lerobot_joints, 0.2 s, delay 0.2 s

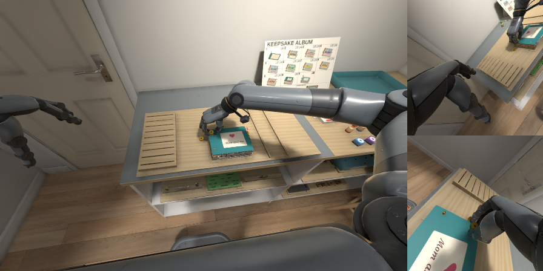R joints 64 67 -74 111 102 -45 -33, 528 -100 74, 1 -1 -100, 15 99 -1, 14, tips 17 30 123, 25 60 125, 6 61 124, -13 42 58. L joints 67 146 -64 136 -49 46 164, 372 294 307, 0 1 -100, -94 34 0, 96, tips 17 13 122, 29 -106 123, 6 -107 125, -18 -107 121. Torso joints 678. Base. Head -8 52. Camera 124 -10 576, 61 -9 -79, -14 -99 0
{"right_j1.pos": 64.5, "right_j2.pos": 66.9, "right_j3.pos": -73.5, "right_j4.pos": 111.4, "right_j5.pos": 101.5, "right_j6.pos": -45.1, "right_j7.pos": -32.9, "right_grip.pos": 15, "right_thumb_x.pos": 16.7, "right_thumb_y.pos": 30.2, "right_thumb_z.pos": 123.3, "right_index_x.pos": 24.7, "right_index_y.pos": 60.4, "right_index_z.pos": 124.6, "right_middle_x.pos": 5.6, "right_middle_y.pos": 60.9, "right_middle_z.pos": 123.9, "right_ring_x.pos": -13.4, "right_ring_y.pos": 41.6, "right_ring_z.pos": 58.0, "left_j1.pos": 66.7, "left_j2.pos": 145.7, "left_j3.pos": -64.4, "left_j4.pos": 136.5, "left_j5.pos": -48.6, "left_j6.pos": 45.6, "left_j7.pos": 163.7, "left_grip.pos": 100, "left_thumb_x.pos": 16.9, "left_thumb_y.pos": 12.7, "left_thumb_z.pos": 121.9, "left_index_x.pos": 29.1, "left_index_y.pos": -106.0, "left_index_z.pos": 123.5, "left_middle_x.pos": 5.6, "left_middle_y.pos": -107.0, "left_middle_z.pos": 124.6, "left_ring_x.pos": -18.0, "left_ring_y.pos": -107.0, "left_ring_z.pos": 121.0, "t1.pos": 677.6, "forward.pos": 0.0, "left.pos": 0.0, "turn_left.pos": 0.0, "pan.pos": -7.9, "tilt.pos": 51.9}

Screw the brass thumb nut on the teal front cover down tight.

{"right_j1.pos": 62.6, "right_j2.pos": 70.9, "right_j3.pos": -78.6, "right_j4.pos": 120.4, "right_j5.pos": 70.6, "right_j6.pos": -36.9, "right_j7.pos": 11.3, "right_grip.pos": 0, "right_thumb_x.pos": 17.7, "right_thumb_y.pos": 39.0, "right_thumb_z.pos": 121.2, "right_index_x.pos": 24.7, "right_index_y.pos": 54.2, "right_index_z.pos": 122.6, "right_middle_x.pos": 5.6, "right_middle_y.pos": 56.7, "right_middle_z.pos": 122.2, "right_ring_x.pos": -13.4, "right_ring_y.pos": 42.5, "right_ring_z.pos": 56.2, "left_j1.pos": 66.6, "left_j2.pos": 145.5, "left_j3.pos": -64.1, "left_j4.pos": 136.4, "left_j5.pos": -48.6, "left_j6.pos": 45.6, "left_j7.pos": 163.9, "left_grip.pos": 100, "left_thumb_x.pos": 16.8, "left_thumb_y.pos": 12.6, "left_thumb_z.pos": 122.0, "left_index_x.pos": 29.1, "left_index_y.pos": -106.0, "left_index_z.pos": 123.5, "left_middle_x.pos": 5.6, "left_middle_y.pos": -106.9, "left_middle_z.pos": 124.6, "left_ring_x.pos": -18.0, "left_ring_y.pos": -107.0, "left_ring_z.pos": 121.0, "t1.pos": 677.4, "forward.pos": 0.0, "left.pos": 0.0, "turn_left.pos": 0.0, "pan.pos": -8.0, "tilt.pos": 51.9}
